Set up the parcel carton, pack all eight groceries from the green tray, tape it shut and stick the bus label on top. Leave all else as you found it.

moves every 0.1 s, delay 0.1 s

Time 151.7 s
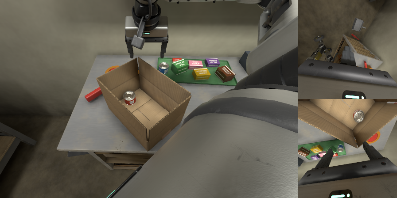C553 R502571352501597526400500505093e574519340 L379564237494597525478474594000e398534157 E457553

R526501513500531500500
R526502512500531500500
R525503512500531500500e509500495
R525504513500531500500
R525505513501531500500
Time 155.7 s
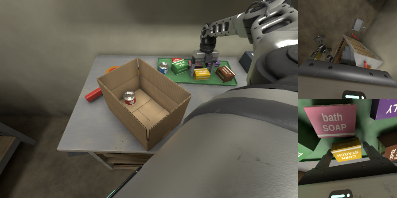C553 R572627388503597474599500512093e575537339 L379564237494597525478474594000e398534157 E457553

hold
R500500500500500500460
R500500500500500500460
R500500500500500500460
R500500500500500500490
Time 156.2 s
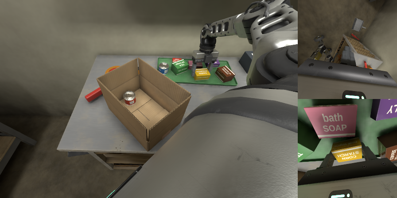C553 R572627388503597475599500512075e575538339 L379564237494597525478474594000e398534157 E457553

R500500500500500500490
R500500500500500500490
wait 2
R500492500
R500481500
R499465498
R496452494500498500500
R488444485499496500500
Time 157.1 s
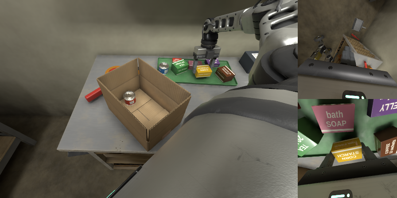C553 R572618387503597475599500512075e579533337 L379564237494597525478474594000e398534156 E457553

R479442475499494500500
R474446468499492500500
R472452465499492500500
R471458464499492500500
R470463464499491500500
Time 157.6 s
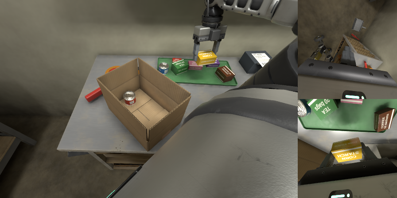C553 R561589374506597476597500524075e595529326 L379564237494597525478474594000e398534157 E457553

R470469463498491500500
R470474463498491500500
R470479464499491500500
R470483464499491500500
R470489463498491500500
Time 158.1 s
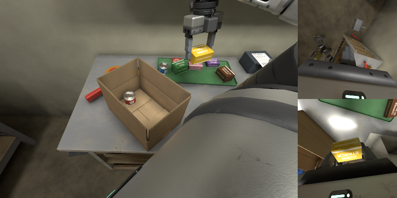C553 R545573354510597478592499539075e597529323 L379564237494597525478474594000e398534157 E457553

R470494463498491500500
R469497463499491501500
R469499463499491501500
R470500463499491500500e481491517 Le499500500
R470501464498491500500e476489518
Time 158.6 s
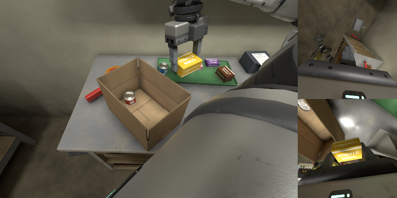C553 R529569335514597480584499554075e591527329 L379564237494597525478474594000e398534157 E457553

R470500464498491500500e471487520
R471502464499491500500e467487520
R474508468499492501500e468489517
R479517474499494501500
R488533485499497500500
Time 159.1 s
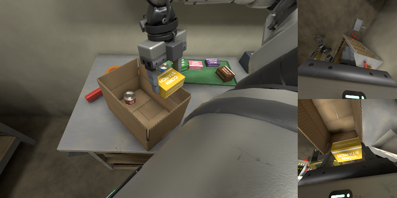C553 R514571316517597482574499568075e576520339 L379565237494597525478474594000e398534157 E457553

R495547494
R498553498499499500500
R500554499
R501553499e492515504
R501551499e491513504
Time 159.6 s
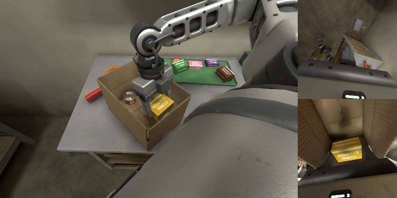C553 R511595312519596482571500570075e568527343 L379565237494597525478474594000e398534157 E457553

R502546497
R504540495
R505535495
R504530496
R502520498
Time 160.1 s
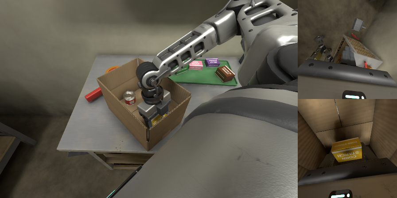C553 R513619310518597481571500570075e563535344 L379564237494597525478474594000e398534157 E457553

R501511500
hold
hold
R500500500500500500514
hold
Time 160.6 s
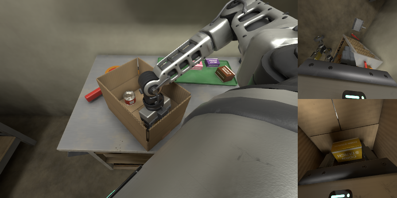C553 R513625310518597481571500570075e562537344 L379564237494597525478474594000e398534157 E457553

hold
hold
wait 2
R500490500
R499478501
R498462502
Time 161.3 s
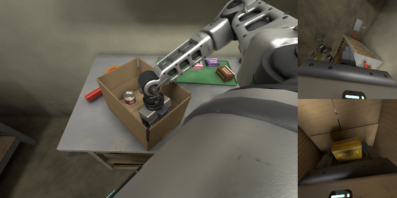C553 R513624310518597481571500570089e562537344 L379564237494597525478474594000e398534157 E457553

R498449502e512479497
R498443502e512477497
R497441502500500500504e511479495
R498441503e510481496 Le500500499
R500442504
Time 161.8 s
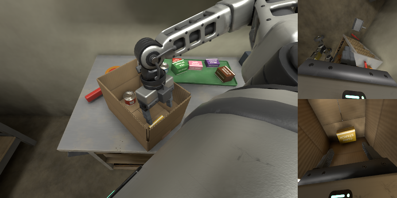C553 R512597311517597482571500570093e569526342 L379564237494597525478474594000e398534157 E457553

R508448510500496500500
R519456518500492500500
R531473526501489501500
R539489532502487502500
R543497534502486502500
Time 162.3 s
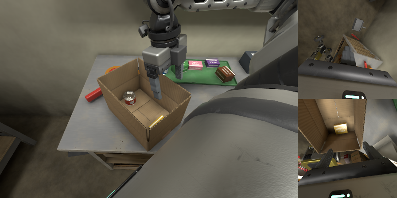C553 R520572319518597485564500577093e582523336 L379565237494597525478474594000e398534157 E457553

R543499535502485502500
R543502535502484502500
R544505535502485502500e526518467
R544508535502485503500e524516467
R543510535501485503500e520506470
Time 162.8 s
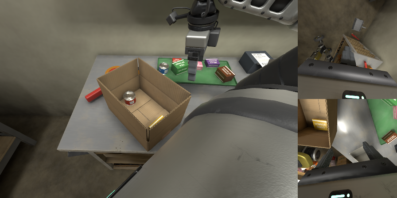C553 R543572337515599493540500591093e601532318 L379565237494597525478474594000e398534157 E457553

R544513535501485502500e516495474
R544515535502485503500e513491477
R544518535502485503500e509495482
R544521536501484503500e505500489
R544524536501484503500e502500495
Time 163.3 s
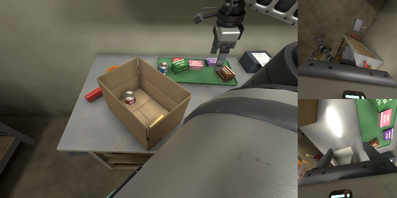C553 R566579356510599498513501599093e609531305 L379564237494597525478474594000e398534157 E457553

R545527535501485503500
R545530535501485503500
R544533535501485503500e493502515
R544535535500485502500e489504520
R541536533500486502500
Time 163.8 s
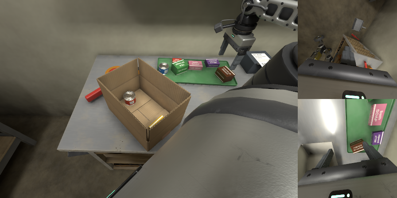C553 R589594375503600500485501599093e608531307 L379565237494597525478474594000e398534157 E457553

R533529526500489502500
R523520517501492501500
R512510509
R505503503
hold
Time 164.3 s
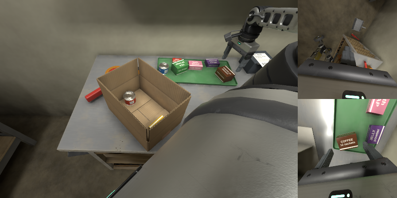C553 R603607387499600500468500595093e601531318 L379565237494597525478474594000e398534157 E457553

hold
R500508500
R499517500
R498521500500499500500
R499522500
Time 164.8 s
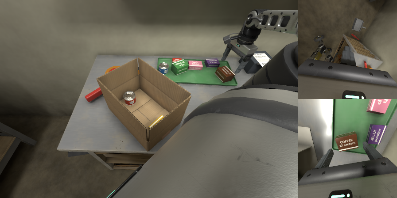C553 R603611387500600500468500595093e600531319 L379565237494597525478474594000e398534157 E457553

R500523499
R500522500
R500517500
R500511501
R501506500
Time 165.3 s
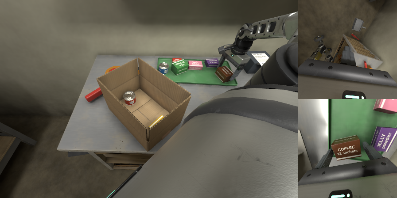C553 R603623386500600500467500594093e595531325 L379565237494597525478474594000e398534157 E457553

hold
R500500500
R499499501500500500460
R499500500500500500460
R500500500500500500460
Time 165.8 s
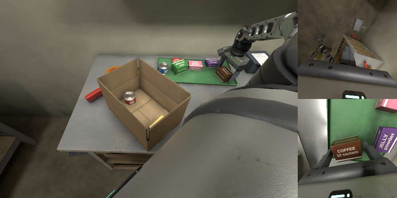C553 R603624387500600500467500594081e594531326 L379565237494597525478474594000e398534157 E457553

R500500500500500500490
R500500500500500500490
R500500500500500500490
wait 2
R500492500
R499481500
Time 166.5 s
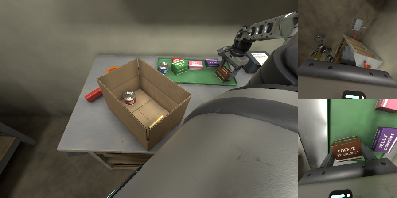C553 R603624387500600500467500594073e594531326 L379565237494597525478474594000e398534157 E457553

R497466498500499500500e516494482 Le499500500
R492454495500496500500e519492478 Le499500500
R479448489499489500500e520493474
R465447484500482500500
R455452480500477500500
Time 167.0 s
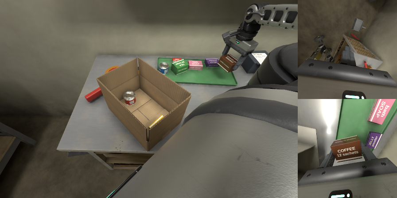C553 R596601383500600500456500590073e603529315 L379564237494597525478474594000e398534157 E457553

R450458476499474500500
R448463475499473500500
R448467475499473500500e501501499
R448471475498474501500e497504505
R447474476498473501500e494503511
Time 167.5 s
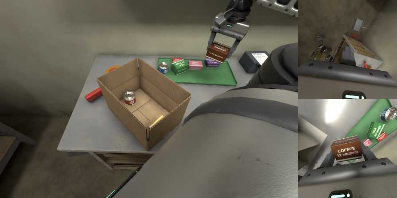C553 R570580371501600501420500560073e607527308 L379564237494597525478474594000e398534157 E457553

R447478475499473501500
R447482475499473500500
R447485475499473500500
R447488476499473501500
R448492476499474501500
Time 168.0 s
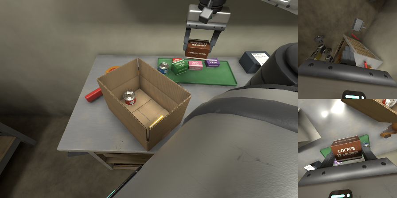C553 R542569357501600501401501513073e602527317 L379565237494597525478474594000e398534157 E457553

R449496475499474500500
R449498475499474500500
R449500476499474500500
R449500476500474501500e461495529 Le499500500
R450500477500474501500e458493526
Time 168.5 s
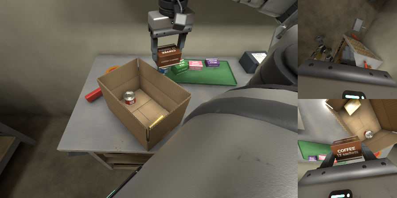C553 R514567344501600500407501464073e586527333 L379564237494597525478474594000e398534157 E457553

R452501478500475500500e455496524
R456508479499477500500e456498519
R469522486500484501500
R483536492500492501500
R494547497500497501500
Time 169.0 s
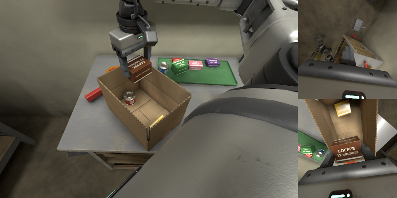C553 R492574334501600500427501431073e564525344 L379564237494597525478474594000e399534157 E457553

R499552500500499500500
R500554500
R500553500
R501549500
R501545500
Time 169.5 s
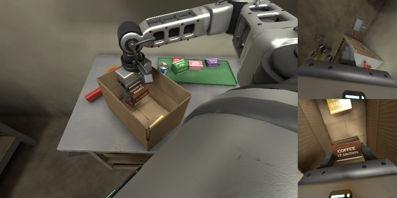C553 R491602333501600500429500430073e562535344 L379564237494597525478474594000e398534157 E457553

R500540500
R500534500
R501525501
R501517500
R500510499
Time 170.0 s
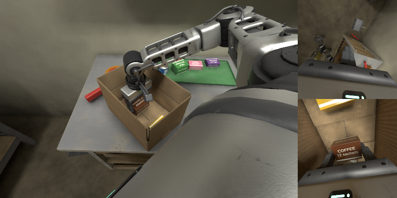C553 R492621333500600500428500430073e559543344 L379564237494597525478474594000e398534157 E457553

R500505500
R500502500
R500501500
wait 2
R500500500500500500516
hold
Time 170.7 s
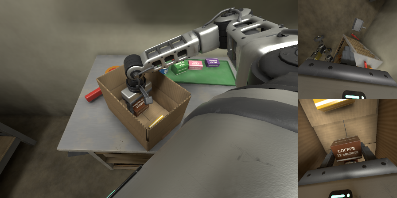C553 R491623333500600500428500430073e559544344 L379564237494597525478474594000e398534157 E457553

hold
hold
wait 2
R500490500
R500478500
R500461501
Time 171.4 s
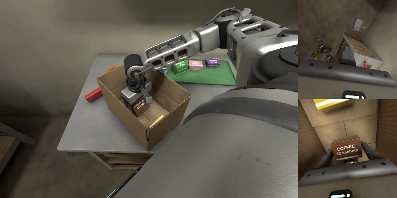C553 R492621333500600500429500430089e559544344 L379564237494597525478474594000e398534157 E457553

R499449500
R499442500
R500441500500500500504
R501441500
R502443501499503500500
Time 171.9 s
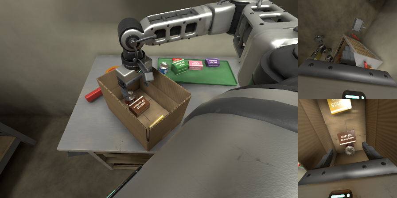C553 R491594333500600501428500430089e563534344 L379564237494597525478474594000e398534157 E457553

R505452506500510500500e504481500
R510463513500518500500
R514479518500525500500
R516493520501530500500
R517499521502532500500
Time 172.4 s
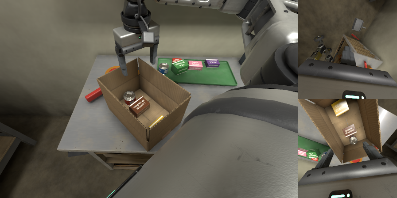C553 R495572338499600501413500450093e567527343 L379565237494597525478474594000e398533157 E457553

R517500522502532500500
R517500522501532500500
R517501522501532500500
R517501521502531500500
R518500521502531500500
